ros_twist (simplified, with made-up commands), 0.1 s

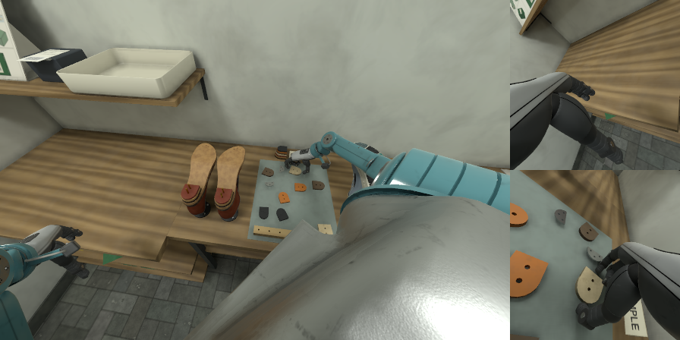R 370 -557 10, 0 0 -100, 92 40 0, 42, tips 15 8 118, 15 85 119, 6 44 74. L 482 184 187, 0 0 -100, -100 0 0, 96, tips 15 12 123, 21 -106 124, 4 -106 125. Base. Head -42 49. Camera 109 -52 628, 48 -44 -76, -67 -74 0

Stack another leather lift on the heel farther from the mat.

right_twist: {linear: {x: 0.000, y: -0.001, z: -0.011}, angular: {x: 0.00, y: 0.00, z: 0.00}}
right_gripper: {position: 0.042}
right_thumb: {thumb_x: 0.000, thumb_y: 0.000, thumb_z: 0.000}
right_index: {index_x: 0.000, index_y: 0.000, index_z: 0.000}
right_middle: {middle_x: 0.000, middle_y: 0.000, middle_z: 0.000}
left_twist: {linear: {x: 0.000, y: 0.000, z: 0.000}, angular: {x: 0.00, y: 0.00, z: 0.00}}
left_gripper: {position: 0.096}
left_thumb: {thumb_x: 0.000, thumb_y: 0.000, thumb_z: 0.000}
left_index: {index_x: 0.000, index_y: 0.000, index_z: 0.000}
left_middle: {middle_x: 0.000, middle_y: 0.000, middle_z: 0.000}
cmd_vel: {linear: {x: 0.000, y: 0.000}, angular: {z: 0.00}}
head: {pan: 0.00, tilt: 0.00}
